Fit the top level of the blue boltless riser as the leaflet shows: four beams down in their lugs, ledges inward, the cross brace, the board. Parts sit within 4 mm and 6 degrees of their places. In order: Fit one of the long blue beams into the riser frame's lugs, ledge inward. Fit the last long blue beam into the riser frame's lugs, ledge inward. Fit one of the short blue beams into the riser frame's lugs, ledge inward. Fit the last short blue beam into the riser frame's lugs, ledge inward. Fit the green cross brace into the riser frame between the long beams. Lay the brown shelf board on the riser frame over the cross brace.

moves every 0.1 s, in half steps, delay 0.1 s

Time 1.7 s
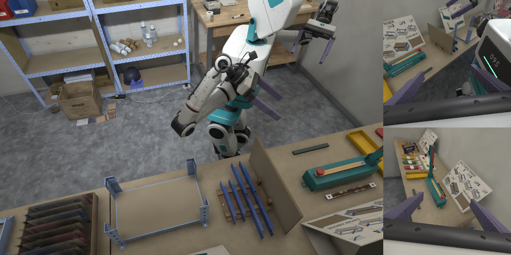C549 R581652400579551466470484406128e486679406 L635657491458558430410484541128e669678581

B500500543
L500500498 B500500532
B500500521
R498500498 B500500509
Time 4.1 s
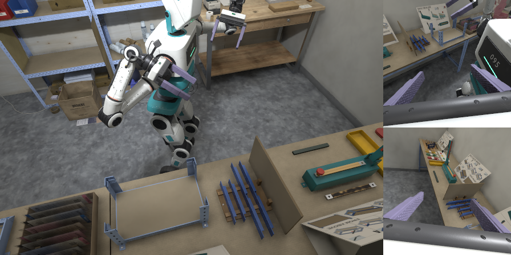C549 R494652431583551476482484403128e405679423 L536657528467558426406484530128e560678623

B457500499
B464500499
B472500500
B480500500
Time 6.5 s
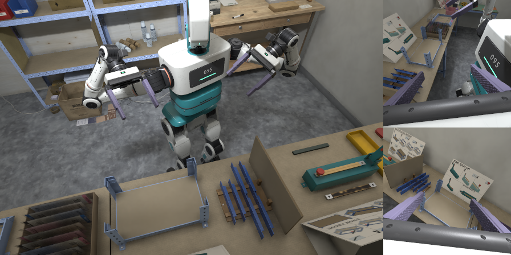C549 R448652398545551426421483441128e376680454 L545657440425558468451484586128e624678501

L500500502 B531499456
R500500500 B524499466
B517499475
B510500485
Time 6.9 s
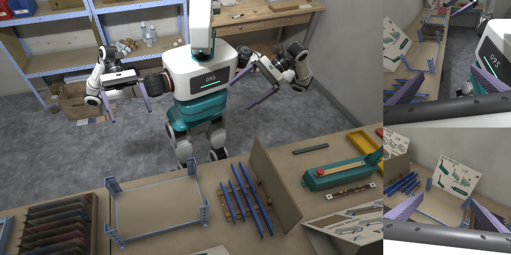C549 R441652393535551421414484451128e377680459 L543657423422558478462484591128e629678471

R500500500
hold
hold
R500500500 L500500500
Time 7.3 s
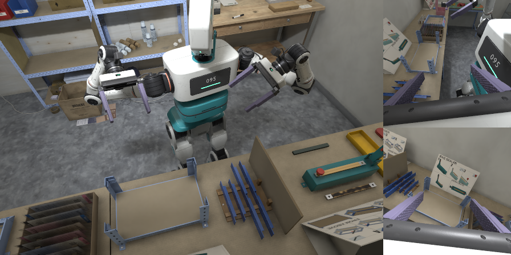C549 R440652393534551421413484453128e377679460 L542657421421558479464484592128e630678465

hold
hold
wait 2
R500500498
R501496494500502498500
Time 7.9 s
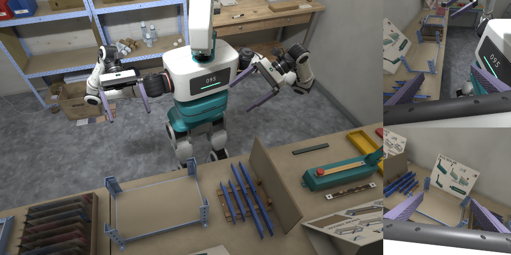C549 R440652393534551421413484453128e377679460 L542657421421558479464484592128e630678466

R500492488499504494500
R499488480497508490500
R500484472498510488500
R501480464496512485500
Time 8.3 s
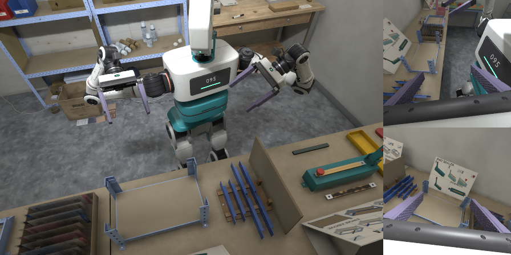C549 R440650389533548419411488457128e377679459 L542657421421558479464484592128e630678465

R500476458495514481500
R501474452495516477500
R502470446494518473500e497486481
R505466440492518471500
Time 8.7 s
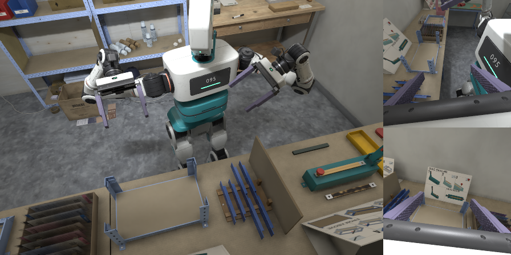C549 R440644379530541414405502467128e376675457 L542657421421558479464484592128e630678465

R507464436490516468500
R510462433488516468500
R512462431487514466500
R520464430485510463500
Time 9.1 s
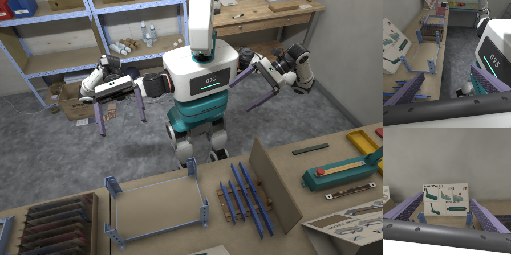C549 R442636365527528408405523479128e375671452 L542657421421558479464484592128e630678465

R526464433485506463500
R534466436485502463500e502478474
R543466442481498465500e503478476
R554464451478492471500e504482470
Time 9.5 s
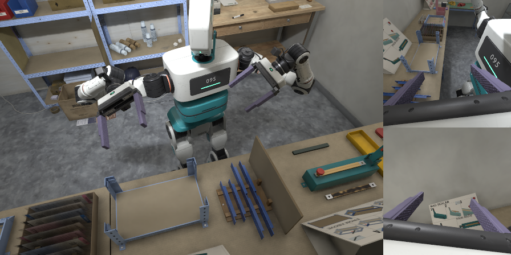C549 R448629350529510405414546478128e375666445 L542657421421558479464484592128e630678465

R565458467473484478500e504484470
R575454483468478487500e504488470
R585450502464472497500e504492470
R590450523459468506500e506494471
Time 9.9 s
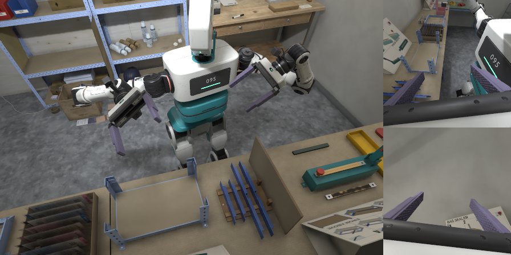C549 R464619343542485411425550457128e376663438 L542657421421558479464484592128e630678465

R593456542456466514500e505496477
R595464558453466519500e508496475
R593472570452468525500e506498475
R587482579449468529500e508498475
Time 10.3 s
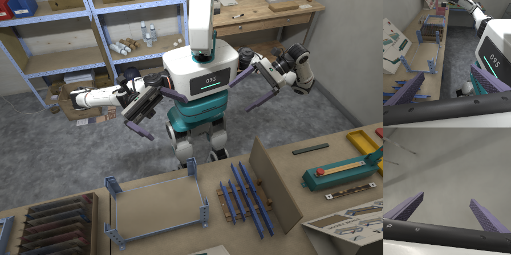C549 R484610353566465433436522426128e378662432 L542657421421558479464484592128e630678465

R584496587453468530500
R584518589463464531500
R582536587475458531500
R578556578491456531500
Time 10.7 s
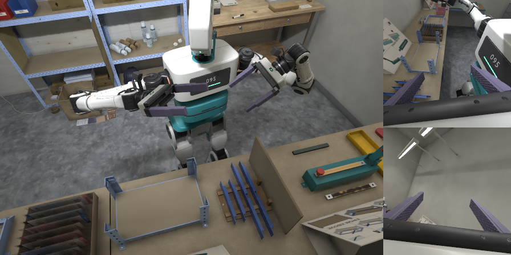C549 R504612373588466465458483411128e380661426 L542657421421558479464484592128e630678465

R571574567505460535500
R559588551512468540500
R544596533518476543500e522498459 Le500500498
R532600515520486545500e522494463
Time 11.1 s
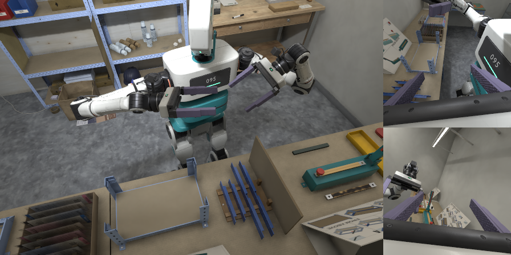C549 R518629386599493491490481402128e385661416 L542657421421558479464484592128e630678465

R520598501518496545500e524496463
R512598484518506543500e523502465
R502588470516512541500
R496578461515518539500
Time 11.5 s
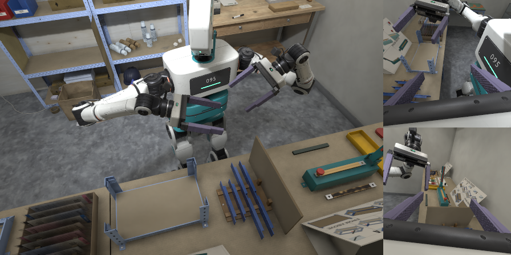C549 R522651385596527494496493400128e390661408 L542657421421558479464484592128e630678465

R490568456513524534500
R487560452512526530500e522500473
R485550449511528524500e524506473
R483540449509530520500e522504477
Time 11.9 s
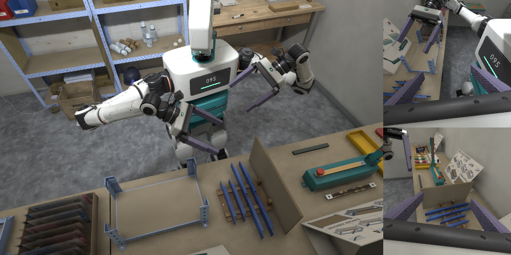C549 R520665374584551482479500402128e395660402 L542657421421558479464484592128e629678465

R481530451506528517500e517500482
R482524457504526515500e514498484
R483518461503524510500e518500484
R485512465503522508500
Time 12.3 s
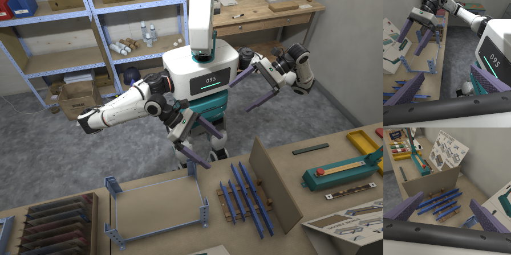C549 R516672364572561468459501409128e399660398 L542657421421558479464484592128e629678465

R488510472501518506500
R491506478499514504500
R494504487500510502500
R497500493
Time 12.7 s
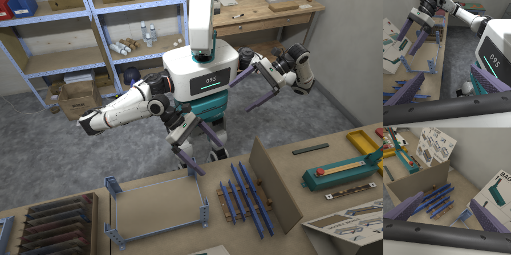C549 R513674358565564460448500415128e401660396 L542657421421558479464484592128e629678465

hold
R500500500
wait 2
R514514498503508505460 L507498493498490498500
R531530496509518507460 L519496483499476496500
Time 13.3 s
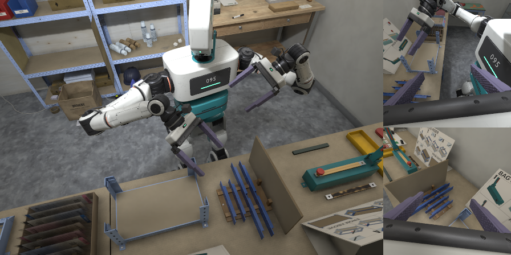C549 R513674358565564459447500415128e401660395 L542657421421558479464484592128e629678465

R550548493514532512460 L530492474499462496500
R562564489516546514460 L537490469497452493500
R571574486514554512460 L546490464495444491500
R571582486511554510460 L552488461495440491500
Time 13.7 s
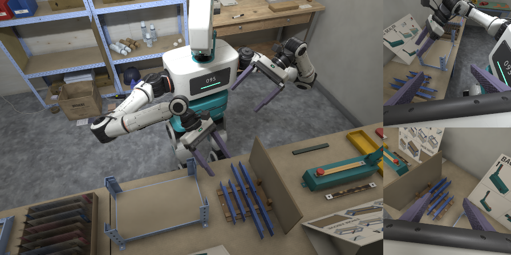C549 R523684356549573453428502430088e420659383 L548656416432561458440487579128e633673471

R569588486505550507460 L554486461497438492500
R565592485502544502465 L554486463499438490500
R563596487498536502500 L551486469499442490500
R560598489496528501500 L544488474497450492500
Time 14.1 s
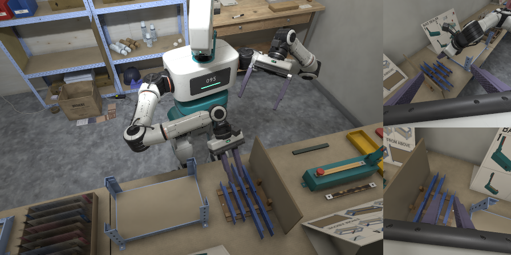C549 R539703353525578443408501462028e449663376 L560653407464563432410494543128e635661474

R554594492496518499500 L535490481499462494500
R547586495498508500500 L526492486501474496500
R535568497498502500500 L513496492500488498500
R525546498
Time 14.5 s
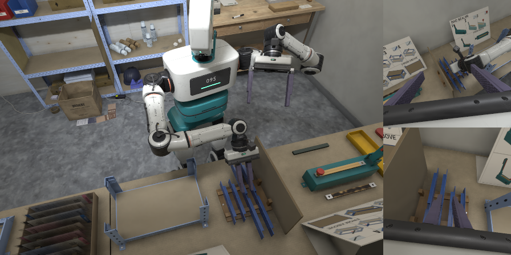C549 R551723351514577438403500477028e467672378 L568651402489564424401499514128e633652471

R512524498
hold
hold
hold
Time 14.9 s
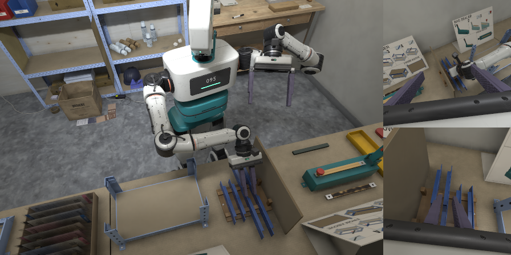C549 R554729350515577437403500477028e470676379 L568651402490564424401500513128e633652471

R500518500e498502500
R500538500
R500548500 L500500500
R500548502
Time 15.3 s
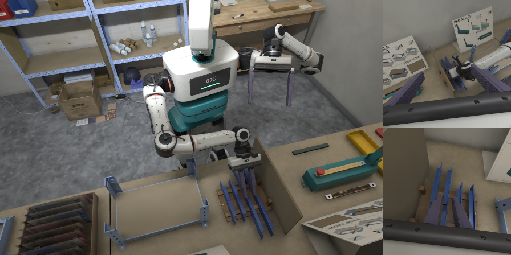C549 R554733350515577438403500477028e470677379 L568651402490564424401500513128e633652471

R500544502
R500536500500500498500
R500522500
hold
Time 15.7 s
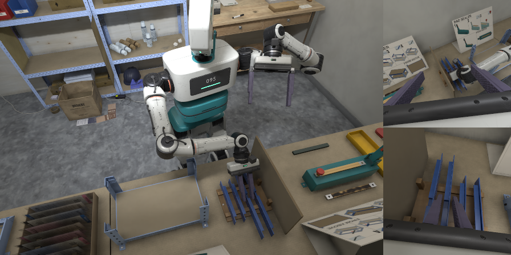C549 R554743351515577438403500477028e470682380 L568651402490564424401500513128e633652471

hold
R500500500500500500473
hold
hold
hold
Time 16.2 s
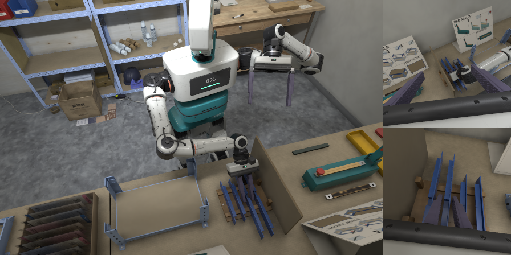C549 R554744351515577438403501477026e470682380 L568651402490564424401500513128e633652471

hold
hold
hold
hold
R500480500
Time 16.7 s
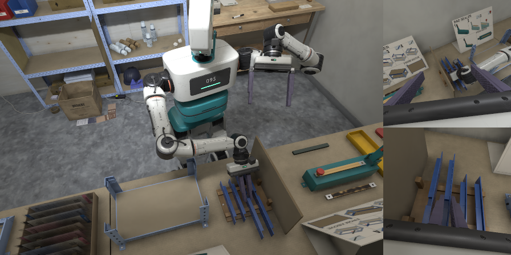C549 R554744351515577438403500477016e470682380 L568651402490564424401500513128e633652471

R498456498500498500500
R488432486500488500500
R476418472500478500500
R463408460500468500500
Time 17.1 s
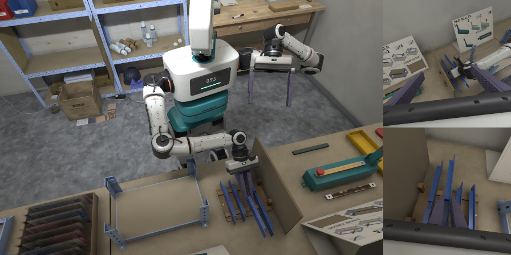C549 R552733349519577439405500470016e467678379 L569651402490564424401500513128e633652471

R456402455498462502500
R450402456498458502500e389446498
R444406457500454500500e388450508
R433412460500452500500
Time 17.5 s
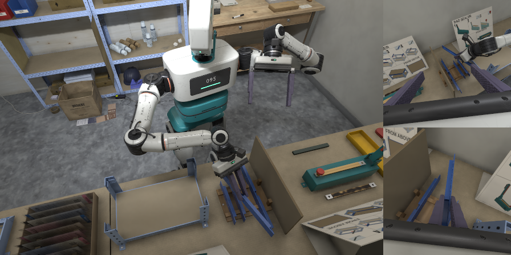C549 R542712339537576447418500443016e445667376 L568651402490564424401500513128e633652471

R423422460498450500500
R414434463498448500500
R406446466500448500500
R397460471500448500500
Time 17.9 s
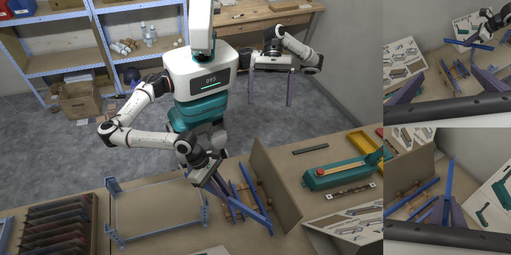C549 R524696331555576465446500416016e422661382 L568651402490564424401500513128e633652471

R390474478498450502500
R385490483498452502500
R383502485500454502500
R383514487500456500500
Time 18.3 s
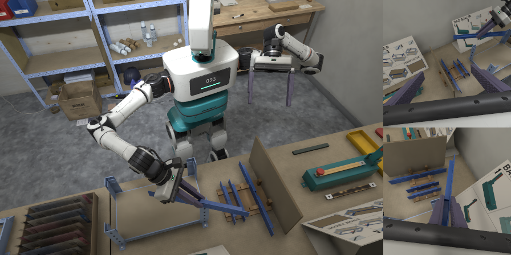C549 R499691326564576487481499402016e410662389 L568651402490564424401500513128e633652471

R384524491502458502500
R390532494502462502500
R401536498499466504500
R427536500499472504500
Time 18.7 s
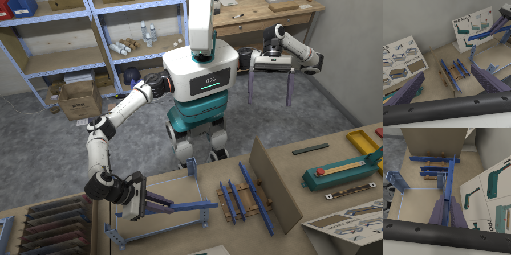C549 R474696324566575507511500401016e409664389 L568651402490564424401500513128e633652471

R453530501501480504500
R477520503501488504500
hold
hold
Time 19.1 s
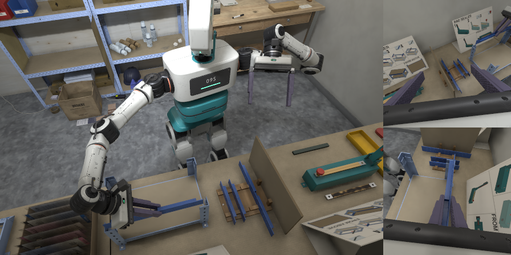C549 R465701324563576516524500403016e413664387 L568651402490564424401500513128e633652471

hold
hold
hold
R502506500
R502512500498500500500
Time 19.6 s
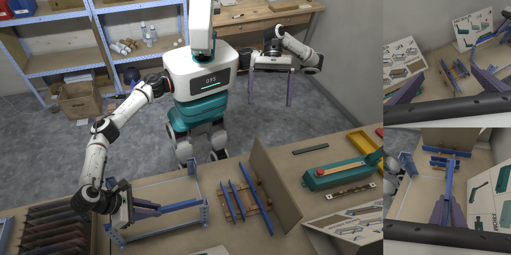C549 R465701324563576516524500403016e413664387 L568651402490564424401500513128e633652471

R502516498
R501514496
R501510490
R502504488500502502500
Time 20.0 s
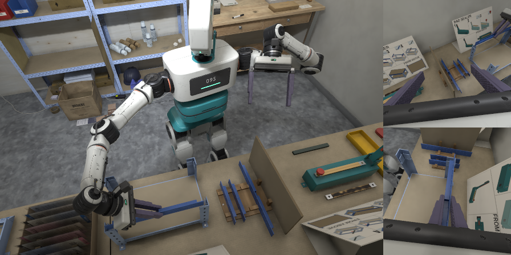C549 R465704324563576515524500403016e413666387 L568651402490564424401500513128e633652471

R503506492499502504500
R503512492497502506500
R507512495495502505500
R513508496
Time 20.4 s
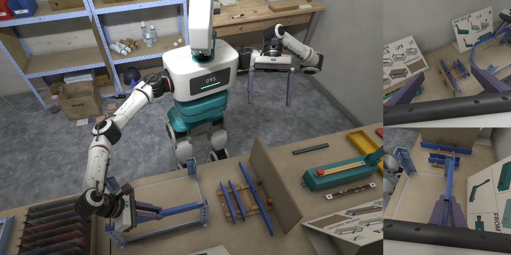C549 R466706323561578515524501403016e415666386 L568651403490564424401500513128e633652471

R511510496498500498500
R507514495499500496500 L502500498500498500500
R501516496499502494500
R499520496
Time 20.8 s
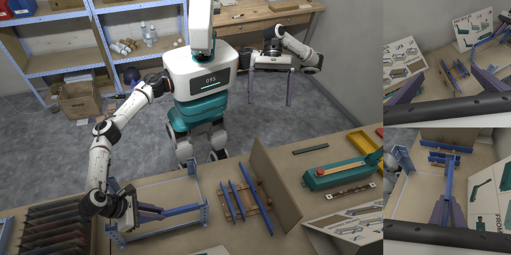C549 R467708323561578515524500403016e414667386 L568650402490564424401500512128e633652470

R498522498 L500502500
R500518498
R498512498
hold
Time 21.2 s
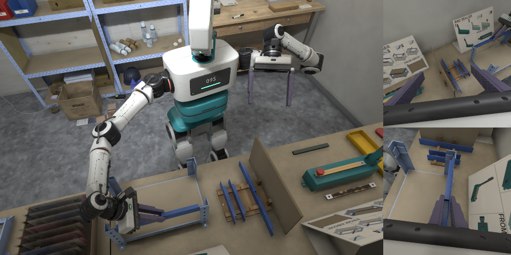C549 R467712323563577515524500403016e413669387 L568651402491564424401500512128e633652470

L500500498
hold
R500500498500500500500
hold
hold
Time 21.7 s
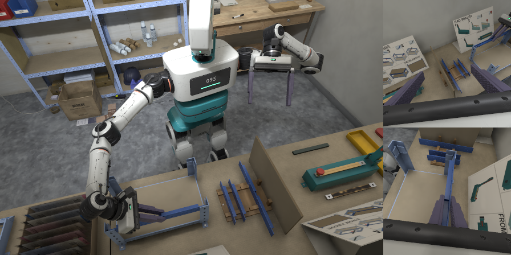C549 R467712323563577515524499403016e413669387 L568651402491564424401500512128e633652470

hold
R500500500
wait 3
R500500500500500500512
hold
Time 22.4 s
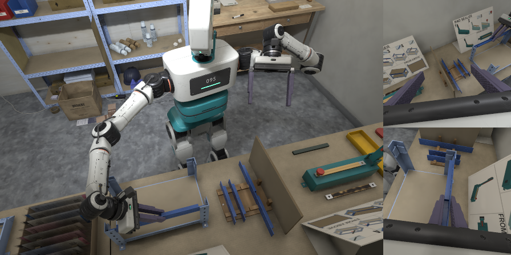C549 R467712323563577515524499403016e413669387 L568651402491564424401500512128e633652470

hold
hold
L500500500500500500460
R496490499 L492510497500498500460
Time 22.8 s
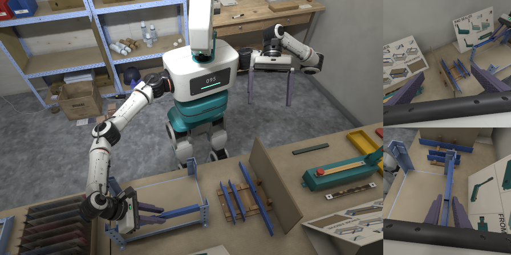C549 R467712323563577515524499403028e413669387 L568651402491564424401500512128e633652470

R488476496 L483528491500496500460
R494454497500510500500 L470550482500490498460
R510432503500524498500 L457570474502482498460
R529418510501540494500 L450584468502476500460e464490440
